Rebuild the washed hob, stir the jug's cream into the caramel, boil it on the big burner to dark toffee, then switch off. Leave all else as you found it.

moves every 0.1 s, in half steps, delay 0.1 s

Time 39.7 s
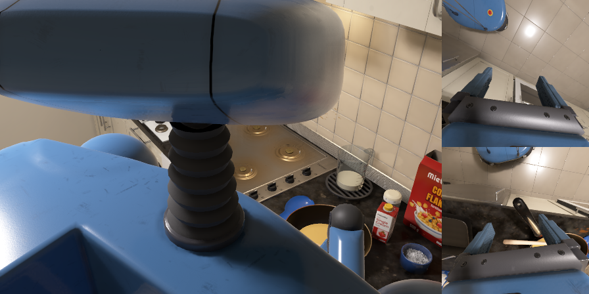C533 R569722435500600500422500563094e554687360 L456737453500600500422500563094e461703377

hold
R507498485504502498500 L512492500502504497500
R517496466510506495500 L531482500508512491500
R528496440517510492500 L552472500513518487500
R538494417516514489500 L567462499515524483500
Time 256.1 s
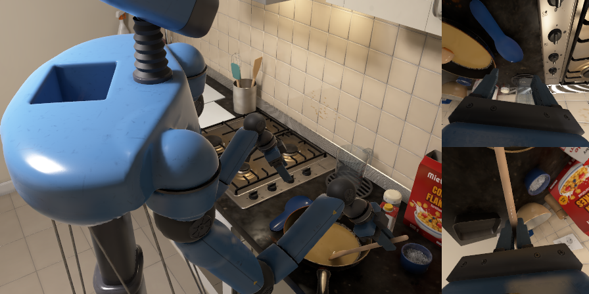C533 R618717466567573488544473586012e519705430 L555722559550587502497500600070e477717514

R498498556
R453496553
R426496546
R446498525
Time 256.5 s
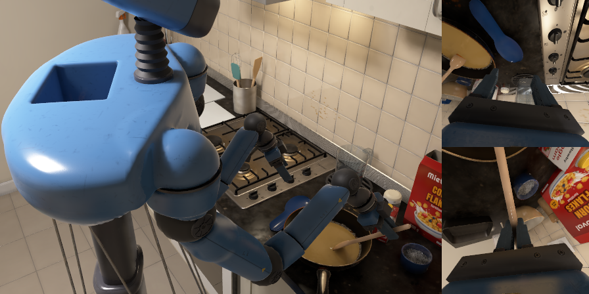C533 R619717477567573488544473586012e521701436 L555722559550587502497500600070e477717514

R481500507
hold
hold
hold
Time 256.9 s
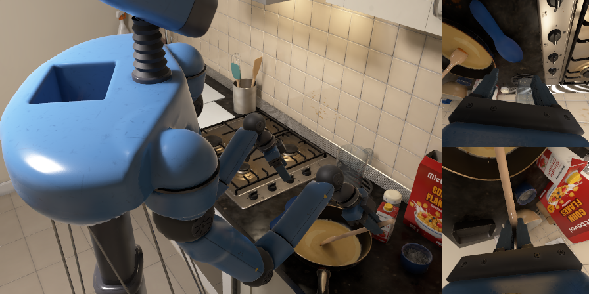C533 R611716480568573488544473586012e518702436 L554722559550587502497500600070e477717514

hold
R498500499502500501500
R502518497509500508500
R508538491518500516500
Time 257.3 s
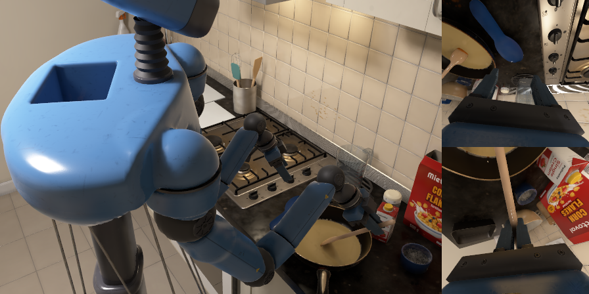C533 R612717480567573489544473586012e518702436 L555722559550587502497500600070e477717514

R511548490524500522500
R510552492526500523500
R506556494524500522500
R502558497524500522500
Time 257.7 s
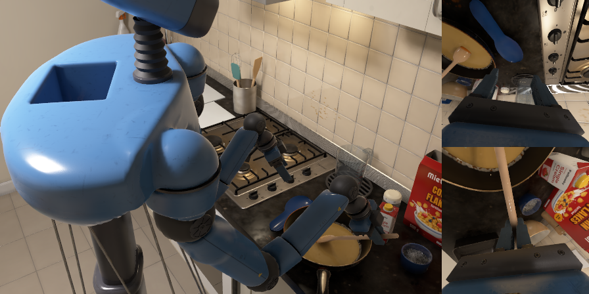C533 R614727479555583501549466581012e521703432 L555722559550587502497500600070e477717514

R498556499524500522500
R498552499521498520500
R502546497517498515500
R505536496512500510500
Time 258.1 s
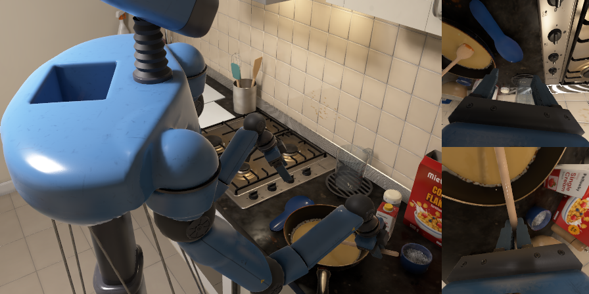C533 R614739478541590516554462575012e523703428 L555722559550587502497500600070e477717514

R502518497506500506500
hold
hold
hold
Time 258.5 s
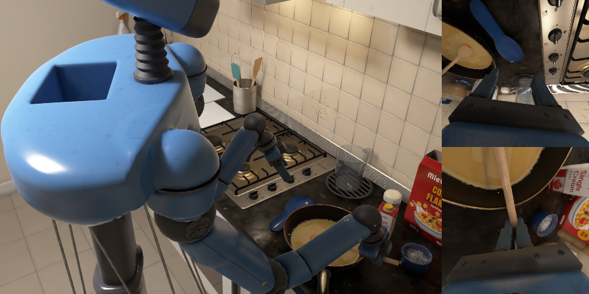C533 R615744478536591521556460573012e524703427 L555722559550587502497500600070e477717514

R500500500
R500500500500500500528
hold
hold
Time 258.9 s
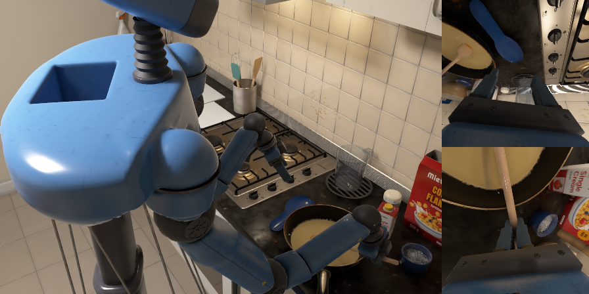C533 R615744478537591521556460573012e524703427 L555722559550587502497500600070e477717514

hold
hold
hold
R498496499
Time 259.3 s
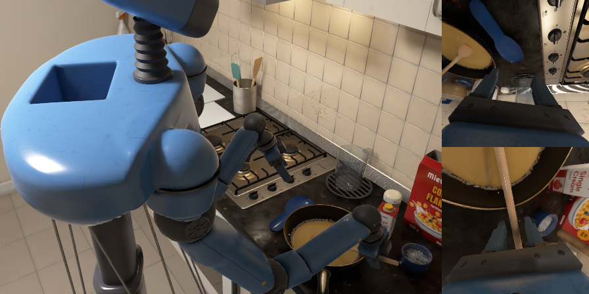C533 R615744478537591521556460573040e524703427 L555722559550587502497500600070e477717514

R492480495
R481458488502502501516
R470442484503504502500
R459440479506510506500
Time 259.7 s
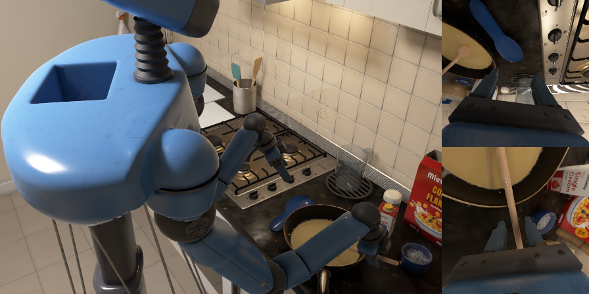C533 R613740476536591521557460572040e523704426 L555722559550587502497500600070e477717514

R456464477510518514500
R457488478515524517500
R458504481517526518500
R460508482517528518500
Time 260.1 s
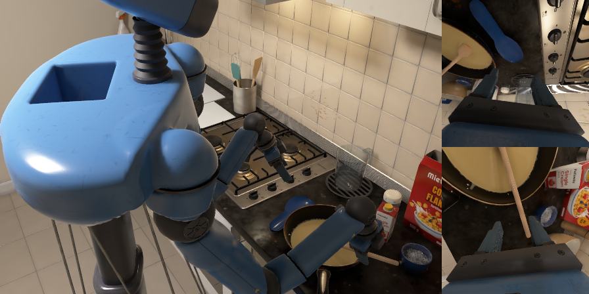C533 R603731472532592524568460561056e519706422 L554722559550587502497500600070e477717514

R460508482516528520500
R460508482516526520500
R461506483517526518500
R458508483517528518500
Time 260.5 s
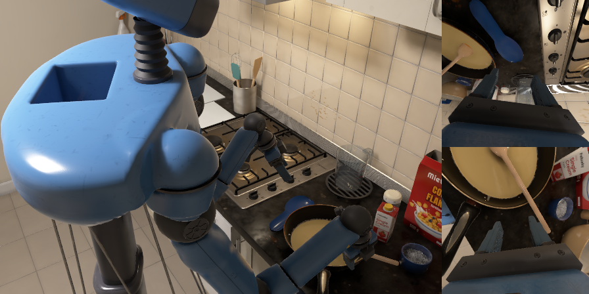C533 R596733468525592529583464543056e514710418 L555722559550587502497500600070e477717514

R460508482517528518500
R461506483517526518500
R461506483517526518500
R461506483516526520500
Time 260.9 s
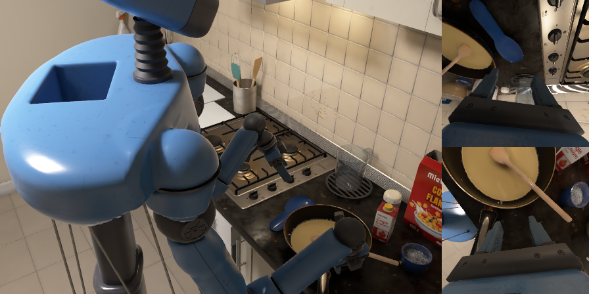C533 R586735464519590538595473517056e506713413 L555722559550587502497500600070e477717514

R458506483516526520500
R460506482517526518500
R461506483517528518500
R463506484515526517500
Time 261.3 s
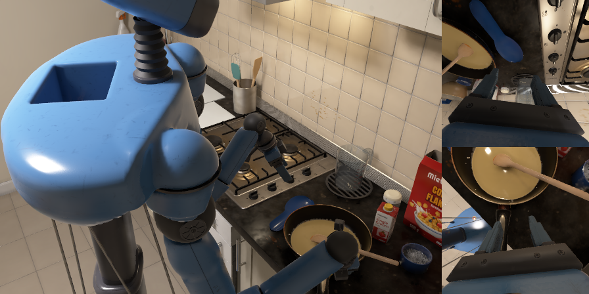C533 R578736460515588545599484497056e498715408 L555722559550587502497500600070e477717514

R466506486514522516500
R474504488511518512500
R485502493506510506500
hold
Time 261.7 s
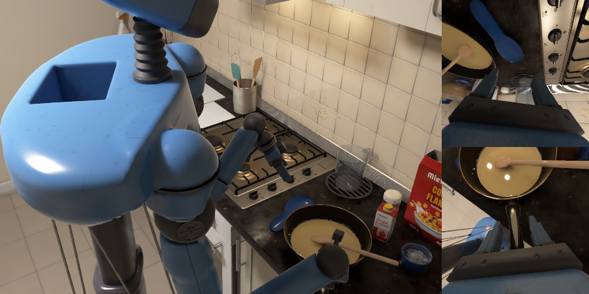C533 R570737457514584553597499476056e490717405 L555722559550587502497500600070e477717514

hold
R502500501500500500500
R501502503
R503514511
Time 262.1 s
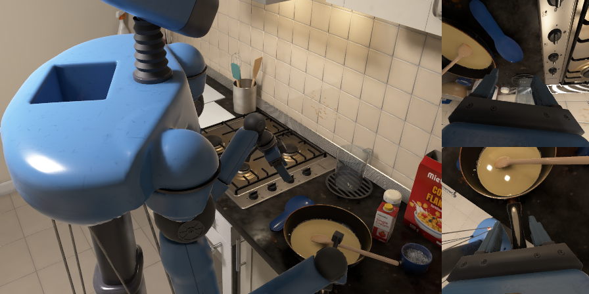C533 R569737456514584553597500474056e489717405 L555722559550587502497500600070e477717514

R505528518
R505534522
R507536523
R507536523
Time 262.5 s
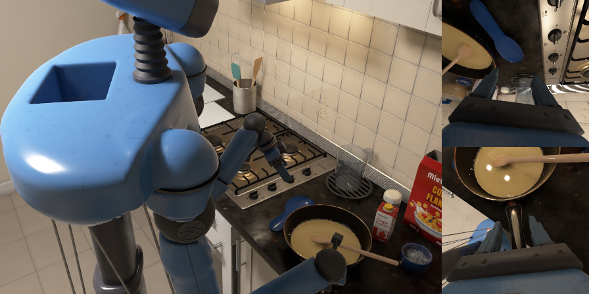C533 R570743460514584553597500474056e489717405 L555722559550587502497500600070e477717514

R505536522
R504530519
R504524517
R501514510
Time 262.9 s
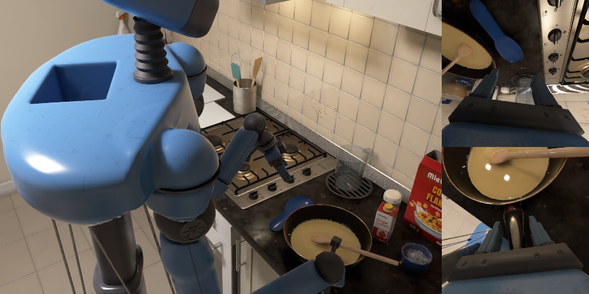C533 R571750464514584553597500474056e490717406 L555722559550587502497500600070e477717514

hold
hold
R501500498499500502460
R501500498499500502460
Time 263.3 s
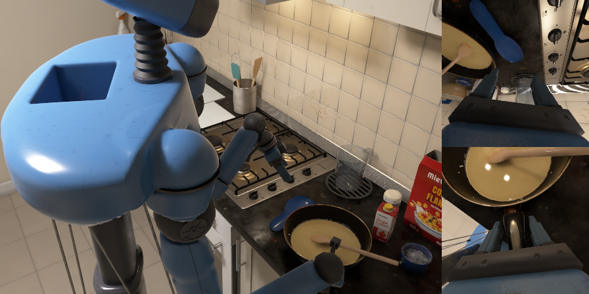C533 R571752466514584553597500474056e490717406 L555722559550587502497500600070e477717514

R500498500500500500460
hold
R500500500500500500460
hold
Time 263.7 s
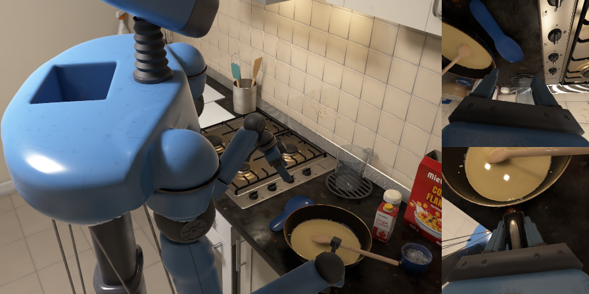C533 R572752466514584553597500474039e490716406 L555722559550587502497500600070e477717514

hold
hold
hold
hold
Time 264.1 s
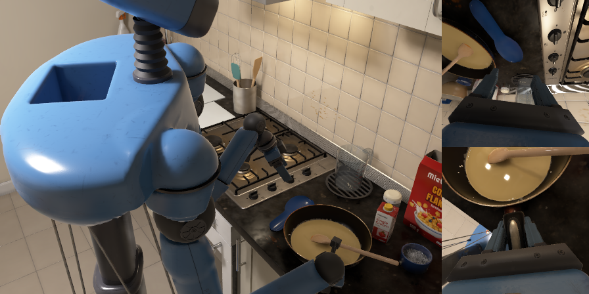C533 R572752466514584553597500474039e490716406 L555722559550587502497500600070e477717514

hold
R500492500506500499500
R501484503511500497500
R501474503512500496500
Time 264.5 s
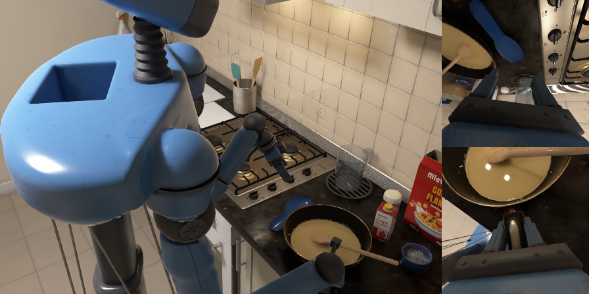C533 R572752466514583554597500474039e490717406 L555722559550587502497500600070e477717514

R499466502512498496500
R500450504
R501436506515500495500
R501426503
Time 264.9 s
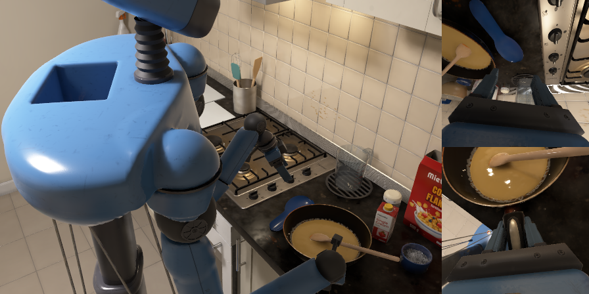C533 R572747466513583554597501475039e491716406 L555722559550587502497500600070e477717514

R499428502
R501440503
R499454502
R499470502
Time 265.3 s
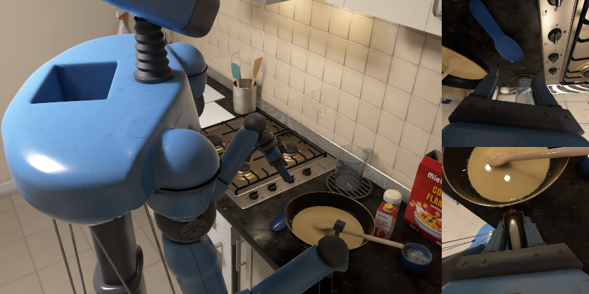C533 R572735466514582555597501474039e494716407 L555722559550587502497500600070e477717514

hold
R499490502
hold
hold
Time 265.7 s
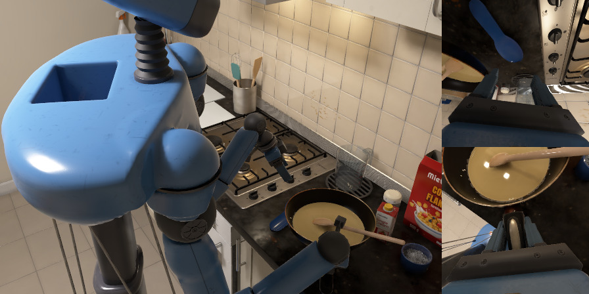C533 R572732466514582555597501474039e495716408 L555722559550587502497500600070e477717514

hold
hold
B499503500
B497506500
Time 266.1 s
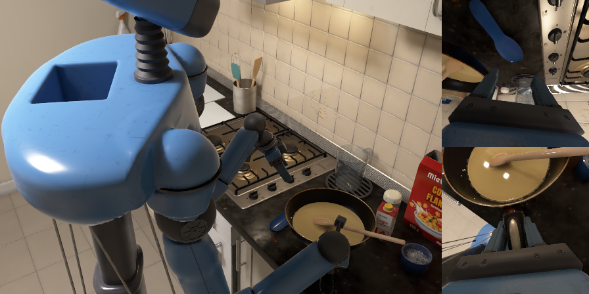C533 R572732466514582555597501474039e495716408 L555722559550587502497500600070e477717514

B495509500
B493511500
B492515500
B490518500
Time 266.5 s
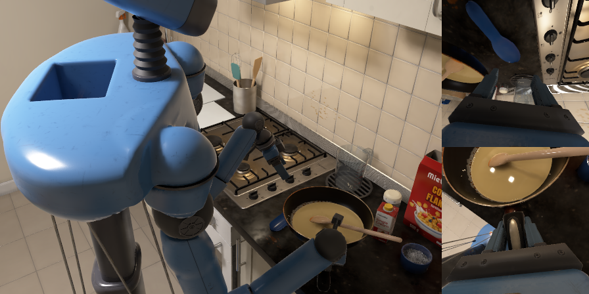C533 R570732469514582555597501474039e493716411 L553722562549587502497500600070e475717517

R496490502516500493500 B489520500
R498490503520500494500 B488522500
B487525500
R497490501514500497500 B485527500
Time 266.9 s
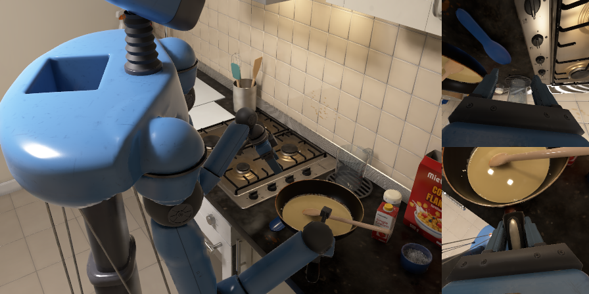C533 R564732478515580558597500474039e486716419 L547722571550587502497500600070e469717526

R496492502512500496500 B483529500
B482532500
R496488502 B481535500
R496488502515500495500 B481536500
